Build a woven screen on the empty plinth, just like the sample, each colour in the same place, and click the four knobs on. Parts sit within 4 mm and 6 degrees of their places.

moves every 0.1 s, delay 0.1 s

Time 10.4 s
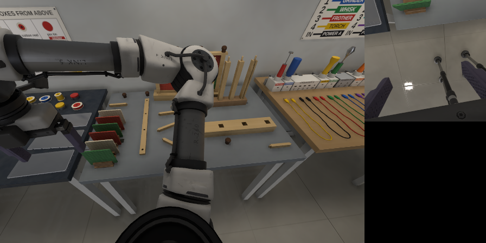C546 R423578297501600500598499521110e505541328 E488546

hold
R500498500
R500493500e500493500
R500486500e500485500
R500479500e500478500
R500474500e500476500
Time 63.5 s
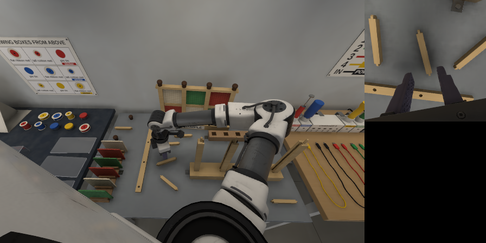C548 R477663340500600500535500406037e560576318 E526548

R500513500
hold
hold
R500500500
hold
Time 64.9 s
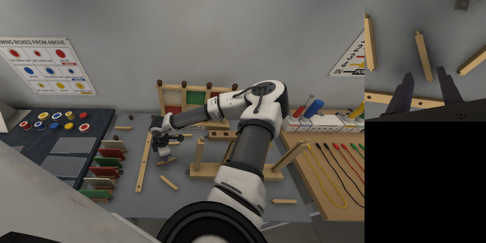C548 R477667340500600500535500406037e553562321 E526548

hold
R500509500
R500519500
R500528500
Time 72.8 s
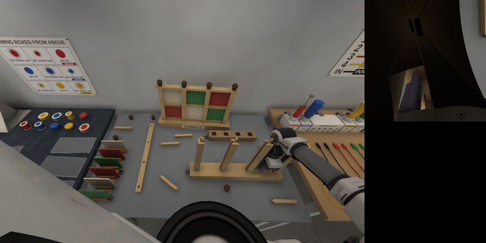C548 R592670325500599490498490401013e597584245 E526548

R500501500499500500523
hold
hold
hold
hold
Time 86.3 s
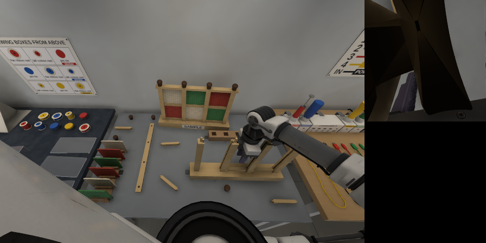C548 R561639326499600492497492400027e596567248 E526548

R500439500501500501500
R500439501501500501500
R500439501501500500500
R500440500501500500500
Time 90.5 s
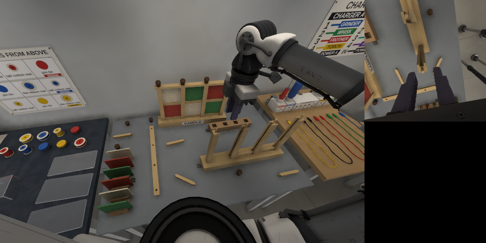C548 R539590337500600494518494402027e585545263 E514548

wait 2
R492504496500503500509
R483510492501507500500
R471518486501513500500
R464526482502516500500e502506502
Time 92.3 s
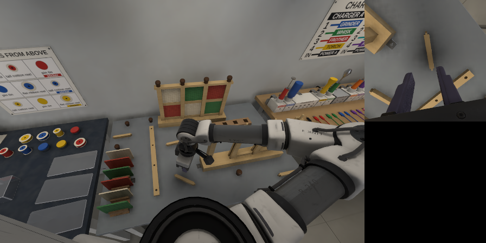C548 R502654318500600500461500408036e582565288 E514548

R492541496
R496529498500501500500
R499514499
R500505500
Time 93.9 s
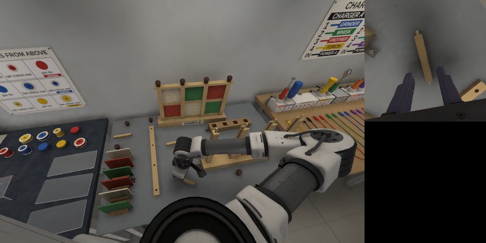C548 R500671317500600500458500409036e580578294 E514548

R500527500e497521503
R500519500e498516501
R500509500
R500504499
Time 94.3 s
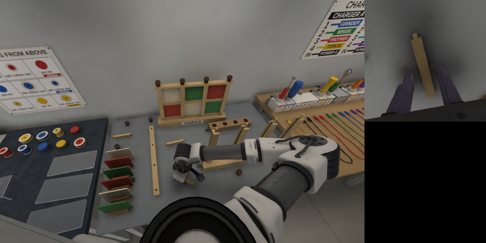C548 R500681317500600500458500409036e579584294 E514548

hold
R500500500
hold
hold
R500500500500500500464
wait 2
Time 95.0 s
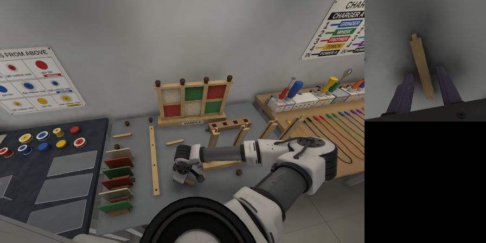C548 R500681317500600500458500409036e579585294 E514548

hold
hold
hold
R500499500
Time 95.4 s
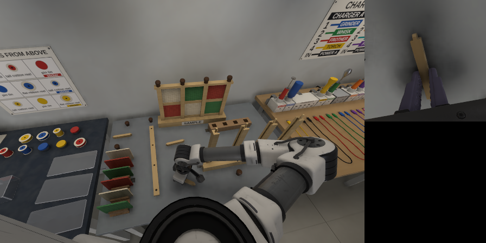C548 R500681317500600500458500409013e579585294 E514548

R500491500
R501480500
R501465501
R502455501500499500500
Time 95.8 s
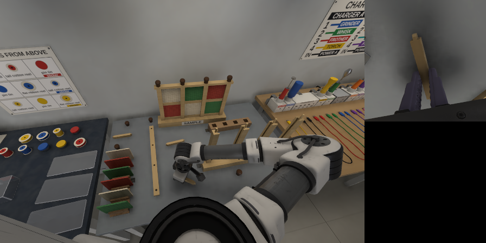C548 R501674317500600500458500409013e580579293 E514548

R504448502500498500500
R507446503499497500500
R509444505499496500500
R511445506500496500500
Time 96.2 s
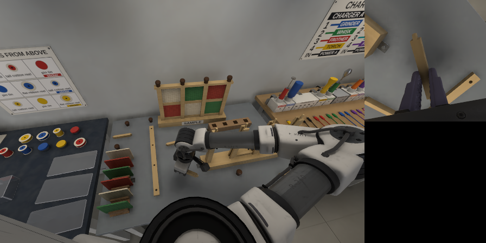C548 R503652318500600500461500408013e582563287 E514548

R513445507500495500500e505468473
R516446508500494500500e505474471
R518447509500493500500e504478471
R520448510500492500500e503481472
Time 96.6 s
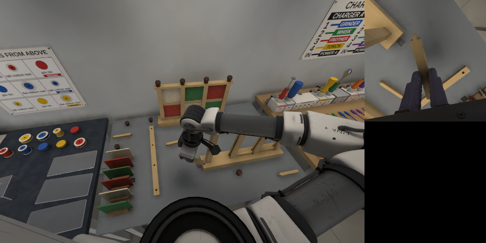C548 R509631321500600500469500405013e585552276 E514548

R521448511499491500500e503485475
R522449511499491500500e502488478
R524450512500491499500
R526452513500490499500
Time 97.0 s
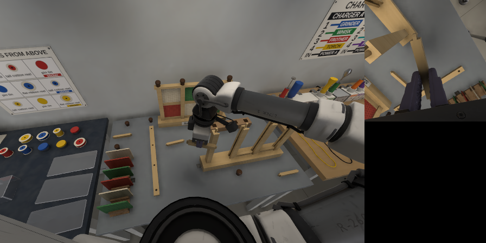C548 R517611326500600500480500402013e585547266 E514548

R532458517500487500500
R539468520500484500500
R544480522500482500500
R544490522500482499500
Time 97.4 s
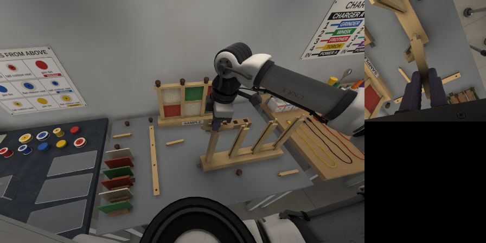C548 R531597333500600500501500400013e587548262 E514548

R538501519500485499500
R530510515500488499500
R519516510500493500500
R509517505500496500500
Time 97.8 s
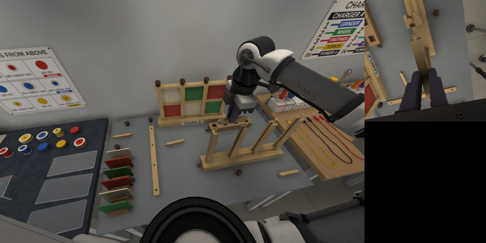C548 R543599339500600500518500402013e589554262 E514548

R503512502
hold
R500501500
hold
hold
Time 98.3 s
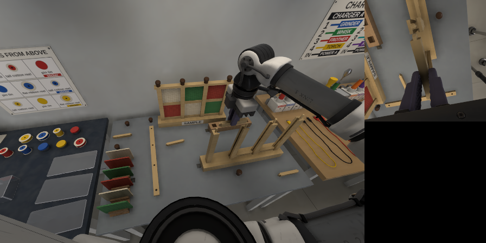C548 R544603340500600500520500402013e589555262 E514548

hold
R501508501
R502517502
R502523502500501500500
R501522501
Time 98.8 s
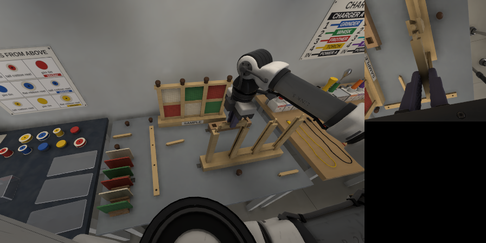C548 R545608340500600499519500402013e590558262 E514548

R500519500500500499500
R500517499498500499500
R500522500495500499500
R500530500492500499500
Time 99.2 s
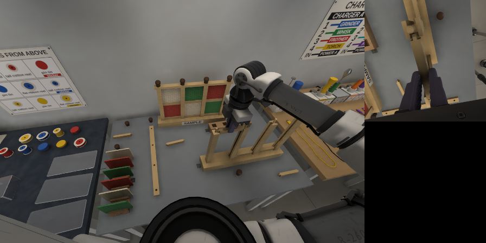C548 R545616340501600497519497402013e590561264 E514548

R499538500493500499500
R500542500496500499500
R500546500498500499500
R500547500
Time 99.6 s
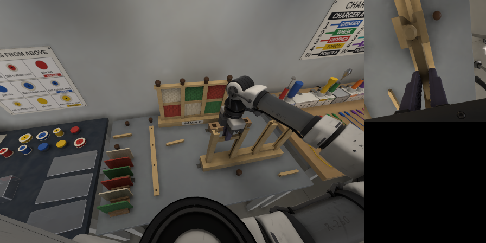C548 R545632340502599489519489402013e590567269 E514548

R500549500
R500549500
R500549499
R500548499
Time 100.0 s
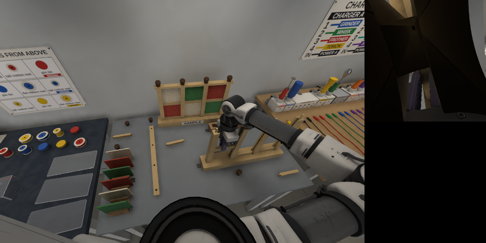C548 R545652340502599489519489402013e590577270 E514548

R500545499
R500541499
R500532499e498519502
R500522499e499514500
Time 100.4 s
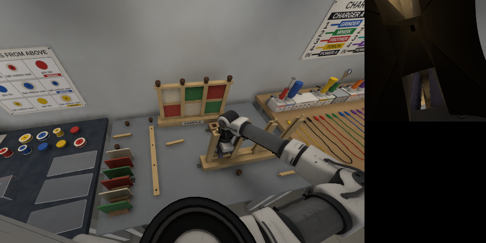C548 R545668340502599489519489402013e589585272 E514548

R501511499e499509500
Re500504499
hold
hold
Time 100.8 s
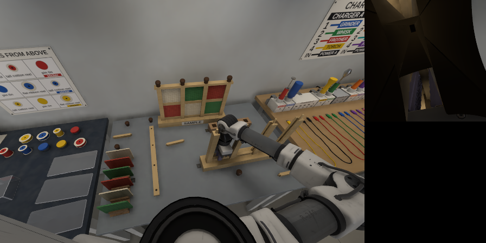C548 R545670340502599490519490402013e589588271 E514548

R500501499499500499515
hold
hold
hold
hold
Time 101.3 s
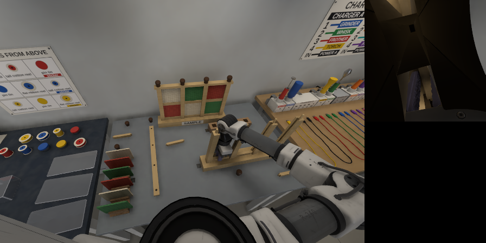C548 R545671340502599489519489402028e589588272 E514548

hold
R500494500
R500484500501500500500
R501470500
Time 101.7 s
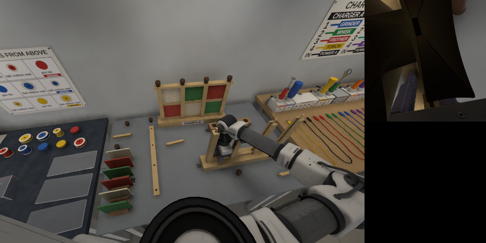C548 R545669340503599489519489402028e589586271 E514548

R501456501
R500447501501500501500
R500442500
R500441500501500501500
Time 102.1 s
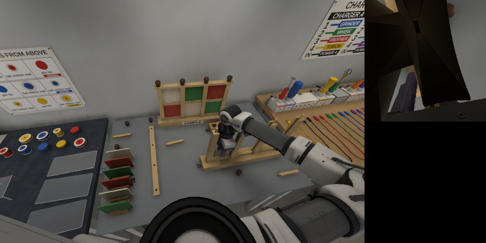C548 R545652340502600491519491402028e591576269 E514548

R500440500501500500500
R500440500501500500500
R500440500501500500500e498474494
R500440501501500501500
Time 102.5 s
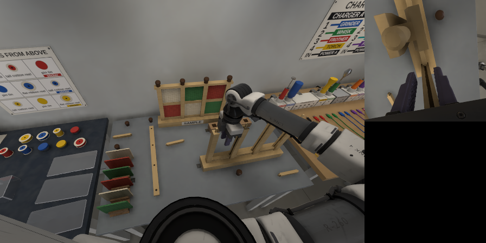C548 R545627340502600493519492402028e590563266 E514548

R500441501501500501500
R497447500
R492458498501500500500
R482473495
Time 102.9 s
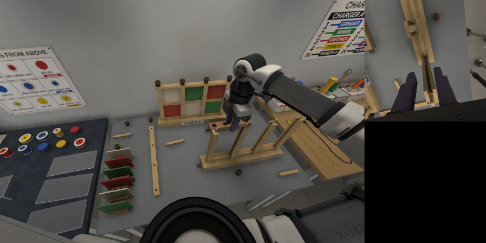C548 R544605340501600494519494402028e588554265 E514548

R469490492
R455502488
R447509486500500501500
R444510485501500501500
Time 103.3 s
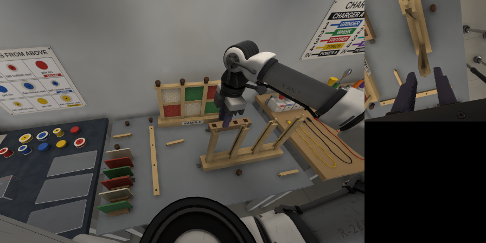C548 R530602336502600495519495402028e586551270 E514548

R443511485
R442511484
R442512484
R443514484501500501500
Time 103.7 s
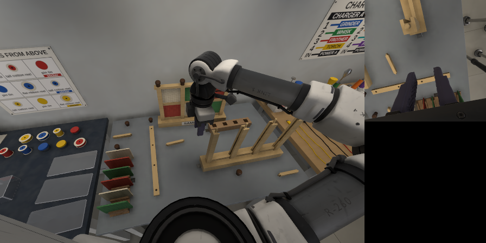C548 R508606330501600496519496402028e580548282 E514548

R444516485e478509545
R445518485e474514549
R445520485
R446522486501500501500
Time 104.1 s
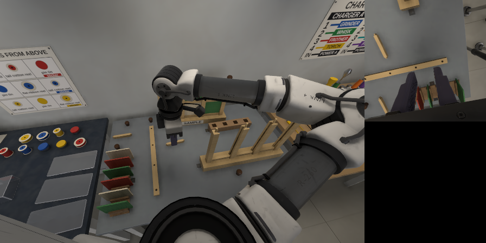C548 R485612324501600497519497402028e569550301 E514548

R446523485
R447525485
R448527486
R449529486
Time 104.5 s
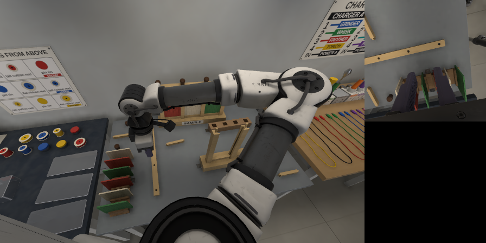C548 R464622318501600498519498402028e551550318 E514548

R450529486
R450529486501500501500
R450530486
R451529486
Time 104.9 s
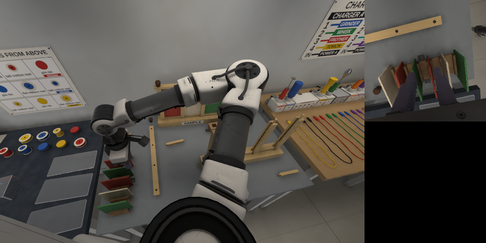C548 R444634313501600499519499402028e528554330 E514548

R453528486
R460523489
R470518492501500500500
R482511495
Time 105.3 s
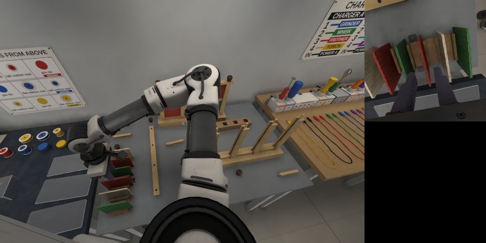C548 R427644308501600499519499402028e508560335 E514548

hold
R498501500
hold
hold
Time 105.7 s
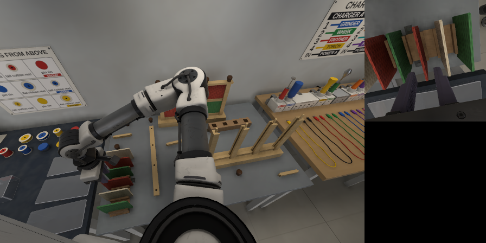C548 R424646307501600500519500402028e505561335 E514548

R500507501
R501515502
R501523503
R501526502
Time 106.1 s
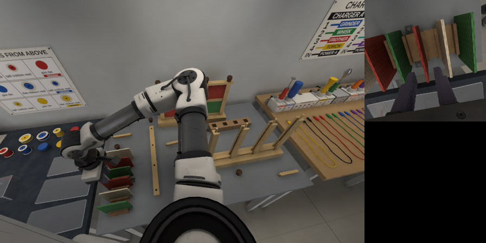C548 R424650307501600500519500402028e505564336 E514548

R500523501
R500516500501500501500
R500508500
hold
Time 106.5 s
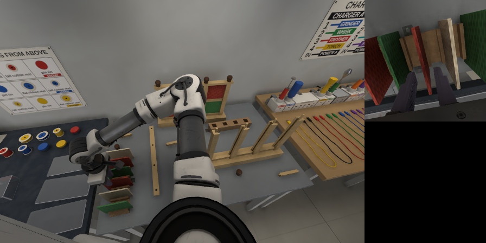C548 R424658308500600500519500402028e504568336 E514548

hold
R500500500
hold
R500500500500500500472
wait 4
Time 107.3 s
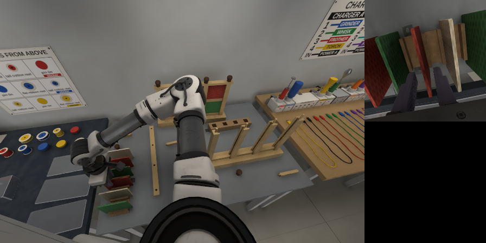C548 R424659308500600501519501402012e504568337 E514548

hold
hold
hold
R500495500
R500486500
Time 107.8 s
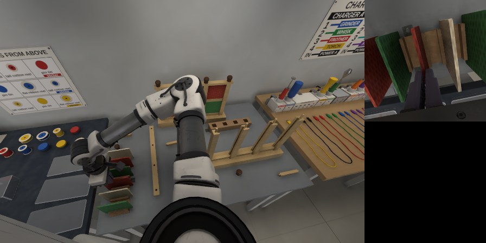C548 R424658308500600501519501402004e504568336 E514548

R502472501
R506460502
R515453505
R528453508
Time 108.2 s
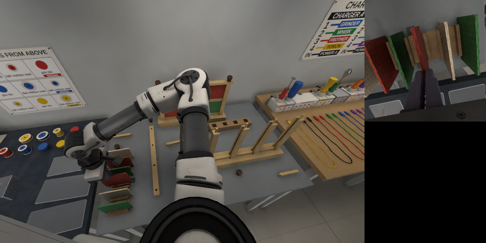C548 R426644309500600501519501402004e509559335 E514548

R538455510
R542457511
R542457512e553482480
R542457512e552488478
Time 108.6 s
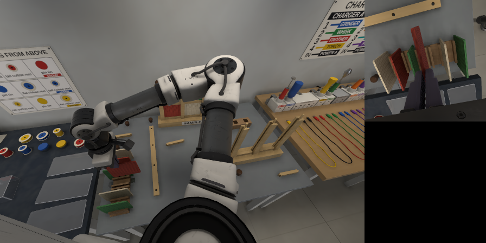C548 R442626313499600501519501402004e530550328 E514548

R543458512e552505480
R543458512e549506478
R543458512e546502474
R544458512
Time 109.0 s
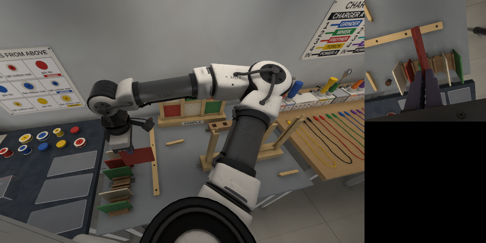C548 R459609317499600500519501402004e550550319 E514548

R545460512
R547462514
R549465514e536495463
R551468514e533496462
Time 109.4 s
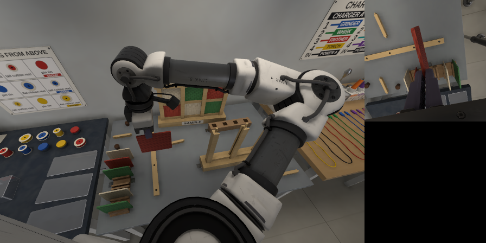C548 R477594322499600500519500402004e566549305 E514548

R553471514
R554475515e528506464
R556479516e525500460
R557482516500500499500e521490455
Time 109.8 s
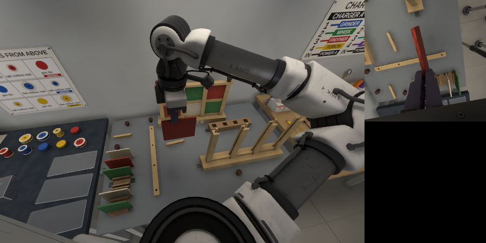C548 R498583328499600500519500402004e577549289 E514548

R558485516e518493458
R558488516e515494461
R559490516e511495465
R559490516e509498471
